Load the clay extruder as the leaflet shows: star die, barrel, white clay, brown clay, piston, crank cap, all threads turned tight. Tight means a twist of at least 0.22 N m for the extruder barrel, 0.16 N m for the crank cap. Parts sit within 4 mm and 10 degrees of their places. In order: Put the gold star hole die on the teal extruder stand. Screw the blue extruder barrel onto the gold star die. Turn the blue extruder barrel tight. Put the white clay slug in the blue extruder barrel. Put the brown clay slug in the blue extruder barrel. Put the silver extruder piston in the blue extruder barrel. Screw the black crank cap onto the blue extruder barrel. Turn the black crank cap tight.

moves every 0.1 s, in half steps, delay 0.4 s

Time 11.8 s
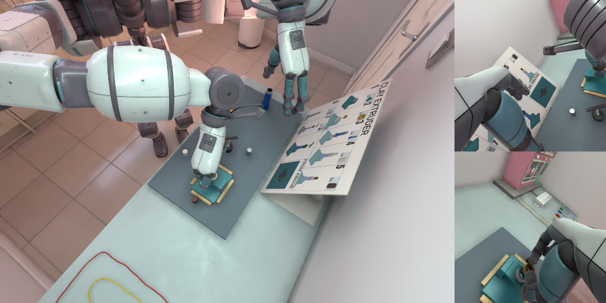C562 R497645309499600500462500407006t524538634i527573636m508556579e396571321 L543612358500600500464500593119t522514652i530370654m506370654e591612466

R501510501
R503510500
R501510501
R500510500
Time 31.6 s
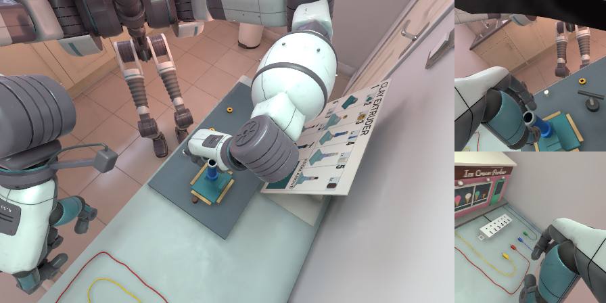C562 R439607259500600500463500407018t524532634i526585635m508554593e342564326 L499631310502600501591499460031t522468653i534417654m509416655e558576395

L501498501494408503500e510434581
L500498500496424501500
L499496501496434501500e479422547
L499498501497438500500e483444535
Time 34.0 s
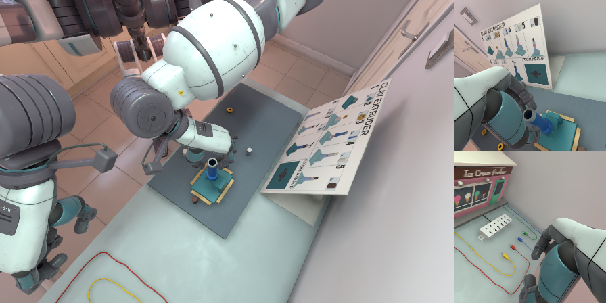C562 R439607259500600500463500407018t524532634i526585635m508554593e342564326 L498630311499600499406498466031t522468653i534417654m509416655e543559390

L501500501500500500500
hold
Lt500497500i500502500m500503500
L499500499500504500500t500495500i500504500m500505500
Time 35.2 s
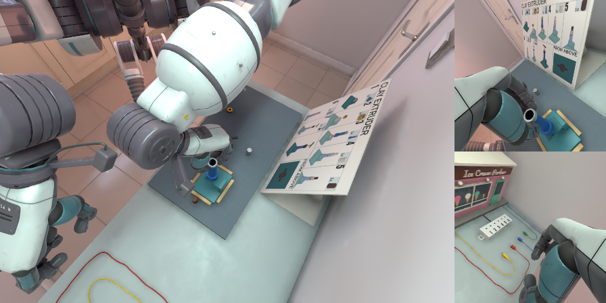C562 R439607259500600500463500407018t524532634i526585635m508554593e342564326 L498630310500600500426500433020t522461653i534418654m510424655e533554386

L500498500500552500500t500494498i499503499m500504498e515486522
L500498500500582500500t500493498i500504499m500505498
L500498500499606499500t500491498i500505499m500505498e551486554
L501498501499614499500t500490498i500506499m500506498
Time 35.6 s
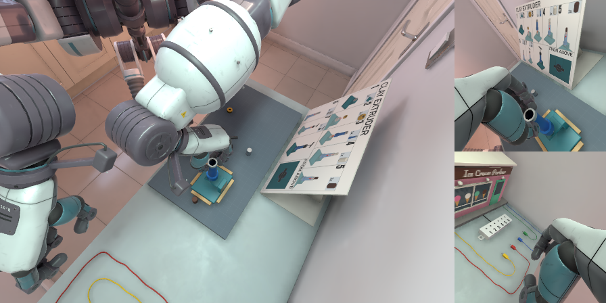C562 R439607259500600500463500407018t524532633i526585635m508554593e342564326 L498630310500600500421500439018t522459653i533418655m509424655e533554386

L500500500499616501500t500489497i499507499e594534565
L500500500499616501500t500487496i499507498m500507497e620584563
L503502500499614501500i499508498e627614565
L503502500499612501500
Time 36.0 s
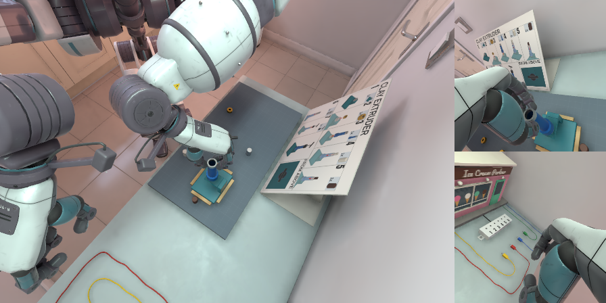C562 R439607259500600500463500407018t524532634i526585635m508554593e342564326 L498630311500600501400500495016t522458653i534418654m509425654e539551393

L501500501500608503500
L500500500500604503500
R497500500 L500502500500598503500e559560566
L499502499498592504500
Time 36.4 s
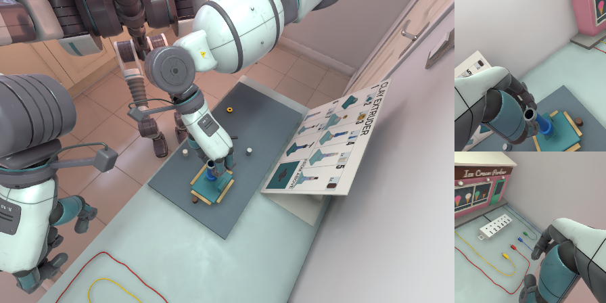C562 R439607259500600500463500407018t524532634i526585635m508554593e342564326 L498630311501600501427500568015t522458653i534419654m509426654e560564405

L499502499498586504500e531546536
L499502499500584503500
L499502499501584501500
L499502499501582501500
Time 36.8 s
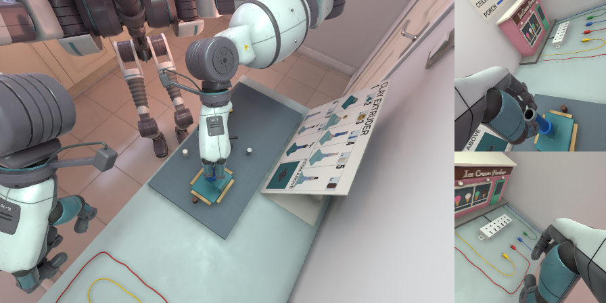C562 R439607259500600500463500407018t524532633i526585635m508554593e342564326 L499630311502600501489499599015t522458653i534419654m509426654e574578419

L497502497501584501500e499542476
L496502498503586503500
L496502498503588503500
L497504500503596500500e471538431
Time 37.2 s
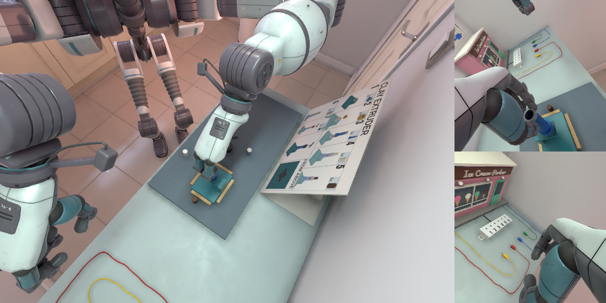C562 R439607259500600500463500407018t524532634i526585635m508554593e342564326 L499630311501600500547500588015t522459653i534420654m509426654e579587424

L496504501504604499500
L496502501504612499500
L496502501504616499500e431514397
L496504504504616499500e424490401
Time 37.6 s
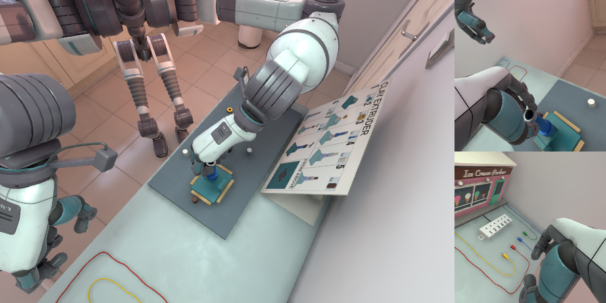C562 R439607259500600500463500407018t524532634i526585635m508554593e342563326 L499630310500600499588501547015t522459653i534420654m509426654e578596417

L496502504504616496500
L497502506504606496500e425474423
L496502504504590496500e435456443
Re500500500 L497500506503578494500i499504499m500504499e443408468
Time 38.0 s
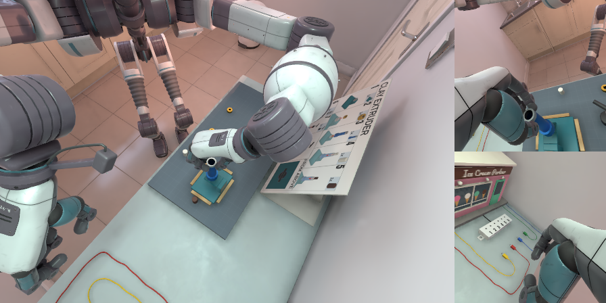C562 R439607259500600500463500407018t524532634i526585635m508554593e342564326 L499630309499600498596501472015t521459653i534420654m509426654e569602399

L497500506502574493500e437370482
L498498507500578494500e424346489
L498498507502582496500e417356496
L500498506502588496500e418380497
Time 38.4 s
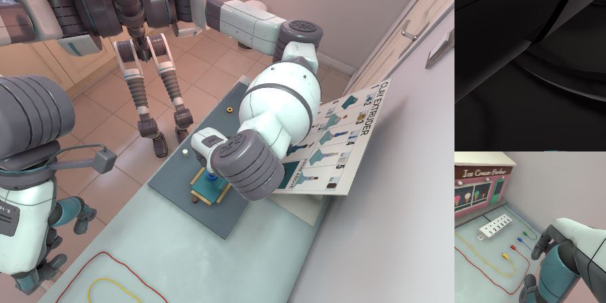C562 R439607259500600500463500407018t524532634i526585635m508554593e342563326 L498630309497600499556500417015t521460653i533421654m509427654e555596385

L501498504500598494500e433410502
L501498504500588494500e459442506
L501498504502552496500
hold
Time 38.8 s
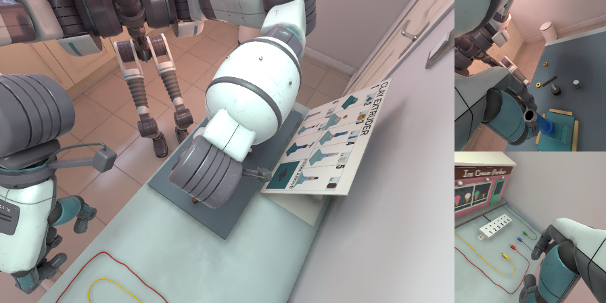C562 R439607259500600500463500407018t524532634i526585635m508554593e342564326 L498630310498600499505499400015t522460653i533421654m509428654e542570382

Lt499484495i499508498m500505498
hold
Lt499487496i499506498m500504498
L503498503500496497500t500495499i500502500m500502500
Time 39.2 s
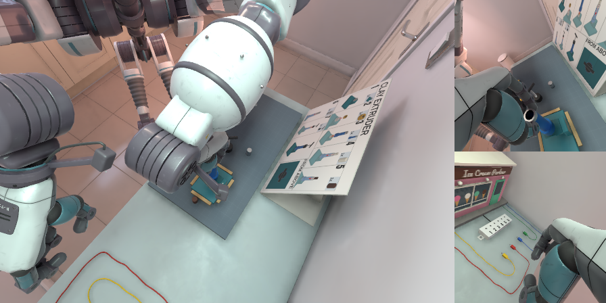C562 R439607259500600500463500407018t524532634i526585635m508554593e342564326 L498630310498600500458499409015t522459653i533420654m509427654e533558383

L503498503500494497500t501500500i500499500m500499500
L503498503500492497500t501500500
L501500501500490500500t501500500i500498500m500499500
L501500501500478500500t500500499i500498500m500499500e500500500
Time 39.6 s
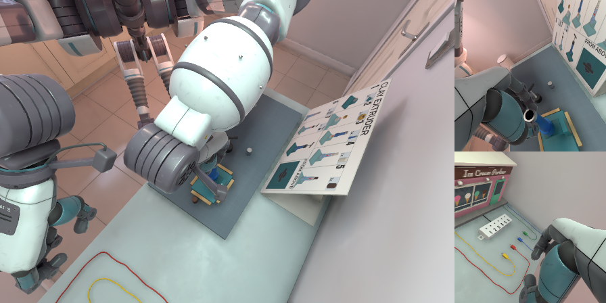C562 R439607259500600500463500407018t524532633i526585635m508554593e342564326 L498630310499600500458500409015t522459653i533420654m509427654e533558383

L501500501500460500500t500502499i500497500m500497500
L501500501500430500500t500505500i500495500m500493500e507504502
L504500502500404500500t500505500i500496500m500492500e521506511
L504500499501388501500t500505500i500498500
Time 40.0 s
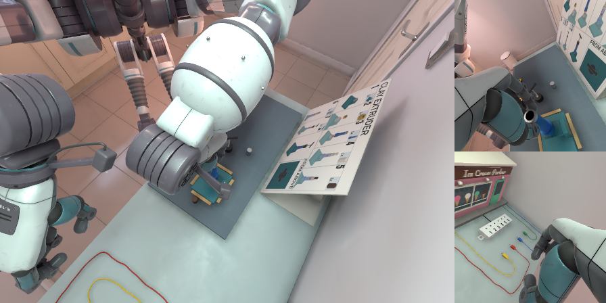C562 R439607259500600500463500407018t524532634i526585635m508554593e342564326 L498630310499600500464500407019t522462653i533419654m509426654e533558382

L503500500501386501500t500502500i500501500m500497500e577550529
L504500502500388503500i500502500e606578543
L506500503500388503500t500499500i500503500e618594556
L506498503500384503500e616592572
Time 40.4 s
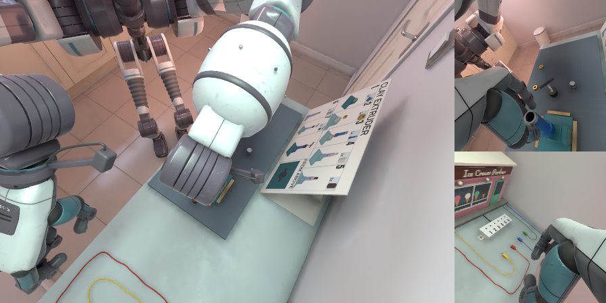C562 R439607259500600500463500407018t524532633i526585635m508554593e342564326 L498630310501600499515499401030t521467653i533414654m509419654e535559383

L503498503498382504500
L501498501498382504500e581506605
L500494503498382504500e561468610
L500494503497388503500
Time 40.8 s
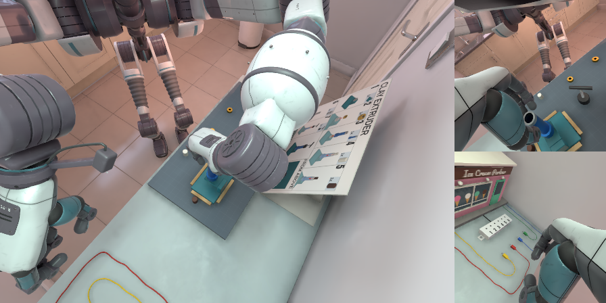C562 R439607259500600500463500407018t524532633i526585635m508554593e342564326 L498631310502600500580499440031t521468653i533416654m509417654e552571391

L500496503496396504500e529446596
L499498501496406504500
L499498501496420501500e492424565
L499498501497434500500
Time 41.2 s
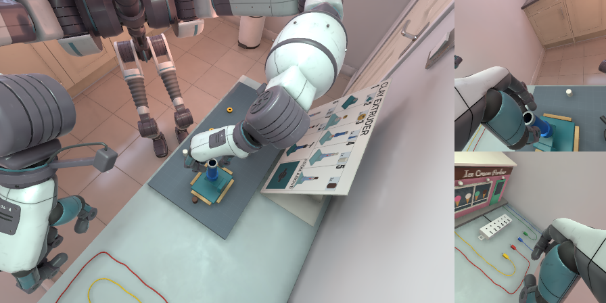C562 R439607259500600500463500407018t524532633i526585635m508554593e342564326 L499630310501600502598498518030t521468653i533417654m509417654e568574409

L499498501497440500500e483444535
L499500501497440500500e495476524
L500500503497438500500e502494514
L501500501500438500500e500496506
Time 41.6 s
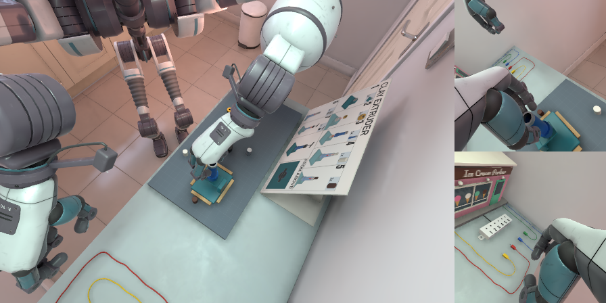C562 R439607259500600500463500407018t524532634i526585635m508554593e342564326 L499630311500600501570499571030t521468653i533417654m509417654e570562425

L500498500499438499500e494492497
L499500499499434499500e489494485
L496500498499426499500e490504471
L499500499499420499500e490518454
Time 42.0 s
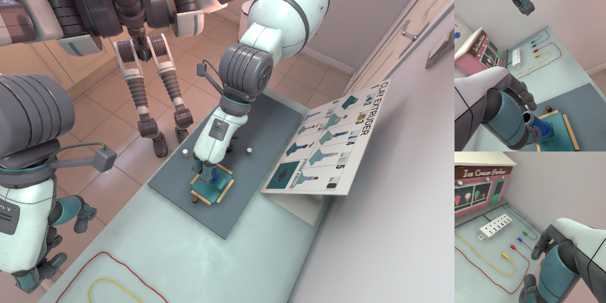C562 R439607259500600500463500407018t524532634i526585635m508554593e342564326 L498630311500600501535499594030t521468653i533417654m509417654e568555430

L499500499499408499500e487534430
L499500499499394499500e478552403
L497502497500384497500e464560383
L497502497502382496500
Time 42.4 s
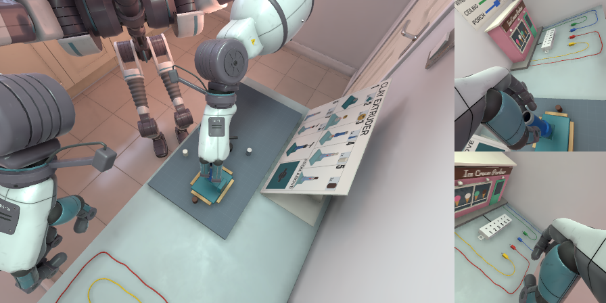C562 R439607259500600500463500407018t524532633i526585635m508554593e342564326 L498630311499600501488499599030t521468653i533417654m509417654e567555427

L497500497503382497500
L497498500503382497500e414486408
L497500503504382496500e409472423
L499502501504382496500e397444440
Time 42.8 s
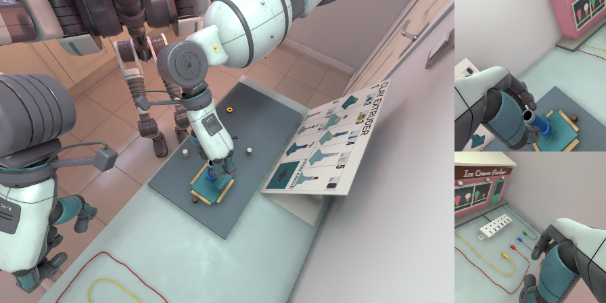C562 R439607259500600500463500407018t524532634i526585635m508554593e342564326 L498630311498600500424499566030t521468653i533417654m509417654e564564411

L499500499504382496500e395432456
L500496497503384497500e411450463
L500494500503416497500
L503496500501458499500
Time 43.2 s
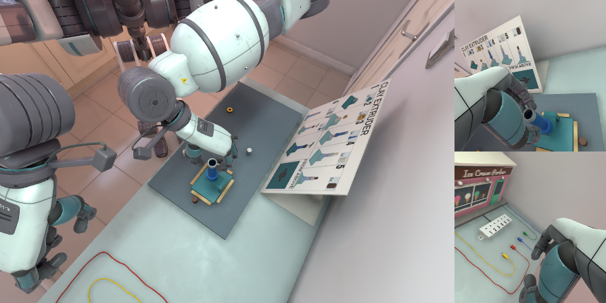C562 R439607259500600500463500407018t524532633i526585635m508554593e342564326 L498631311498600499401498490030t521468653i534417654m509417654e549563393

L503498500
hold
hold
hold
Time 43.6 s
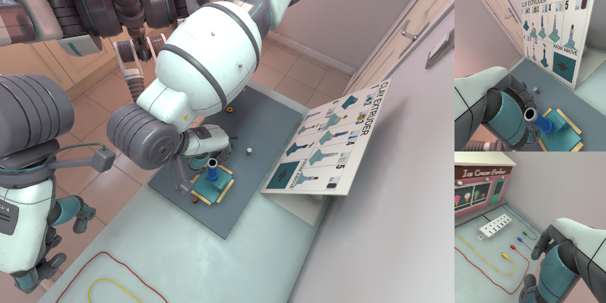C562 R438607259500600500463500407018t524532633i526585635m508554593e342564326 L498630310499600500429500430030t521468653i533417654m509417654e533554386

L500500500501504499500
L501500499500506500500t500497500i500503500m500504500
L500500500500506500500t500496500i500504500m500505500
L500500500500506500500i500504500m500505500
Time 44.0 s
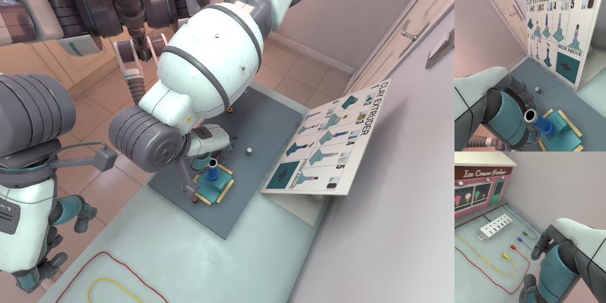C562 R439607259500600500463500407018t524532633i526585635m508554593e342564326 L498630311500600500430500429030t521468653i533417654m509417654e533554385

L499500501500508500500t500497500i500501500m500505500
L500500500500508500500t500497500i500499500m500505500
L500500500500508500500t500497500m500505500
L500500500500510500500t500497500m500505500
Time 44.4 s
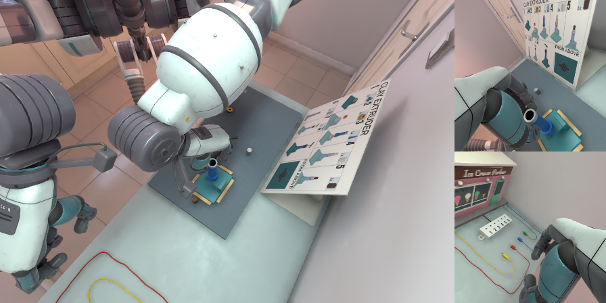C562 R439607259500600500463500407018t524532634i526585635m508554593e342564326 L498630310500600500428500431024t521465653i534419655m509421654e533554385

L500500500500522500500t500496500m500500499
L500500500499540499500t500501500m500501499e509488516
L500500500499570499500t500495498i500504499m500504498
L500500500500596500500t500490497i499507498m499507498e544484547
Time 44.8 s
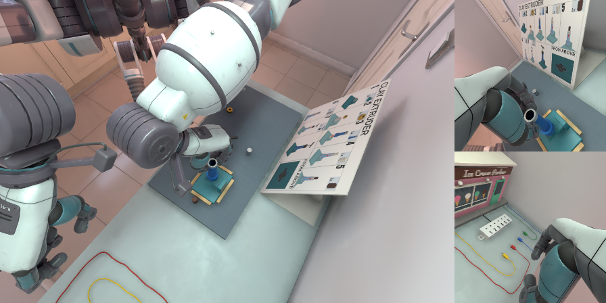C562 R439607259500600500463500407018t524532634i526585635m508554593e342564326 L498630311500600501424500436019t522462653i534419655m509426655e533554386

L500500500500612500500t501487496i499508498m499507497
L500498497499616501500t501487496i499508498m500507497e584518566
L499500499499616501500i499508498e610564565
L499500499499616501500e625604564
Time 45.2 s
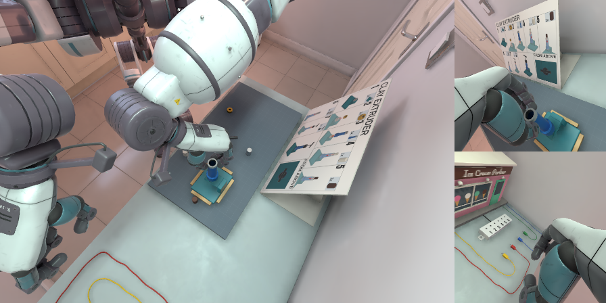C562 R439607259500600500463500407018t524532633i526585635m508554593e342564326 L498630311500600501406500467016t522459652i534418655m509427654e536552389

L501502499499616501500e618608570
L501502501500614503500t499488497i499509498
L499502501500608503500
L499502501498602504500e563558573
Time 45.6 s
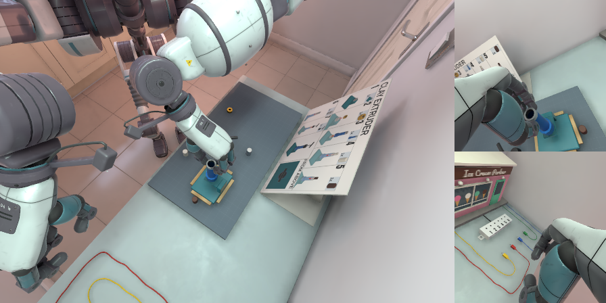C562 R439607259500600500463500407018t524532634i526585635m508554593e342564326 L498630311501600501411500545014t523458652i534419655m509428654e551556401

L500504500498594504500
L499504499500588503500
L499504499500584503500
L497504497501582504500e518546511
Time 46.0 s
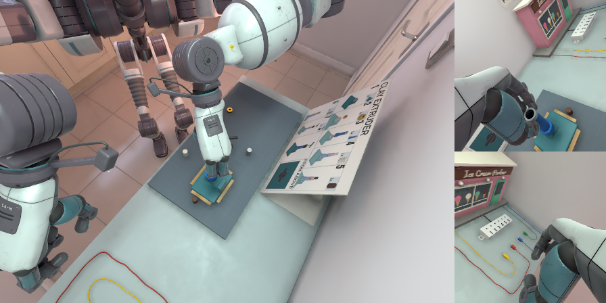C562 R439607259500600500463500407018t524532634i526585635m508554593e342564326 L499630311502600501468500595014t522459653i534420655m509429654e571574415

L499504499503582503500t501486495
L496502498503584503500
L496502498503586503500e493544463
L497504500503588503500
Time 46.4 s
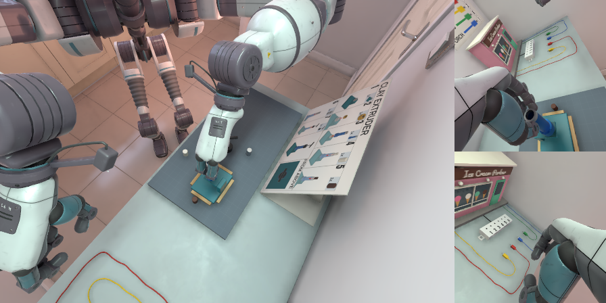C562 R439607259500600500463500407018t524532633i526585635m508554593e342564326 L499630311502600500529500596014t522459653i534421654m509429653e578584424

L497504500504592502500
L496504501504600499500e460534417
L496504501504610499500
L496504504504616499500e434514397
